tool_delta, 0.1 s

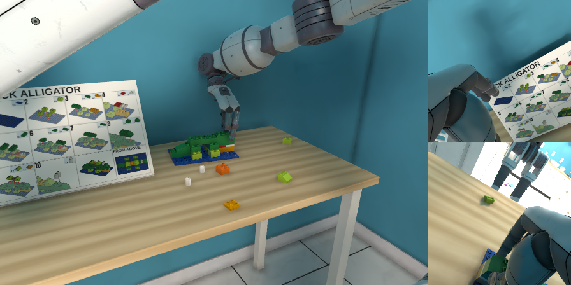R 56 389 1076, 1 100 -5, 31 -5 -95, 12, tips 22 36 152, 23 81 154, 9 55 79. L -411 65 669, 0 100 0, 53 0 -85, 119, tips 21 14 152, 30 -130 154, 6 -130 154. Base. Camera 1199, 0 37 93, 100 -1 0

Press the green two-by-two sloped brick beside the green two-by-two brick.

R500499513500500500488t503522493i504476493m500500500 L500497501500500500500 B500500500
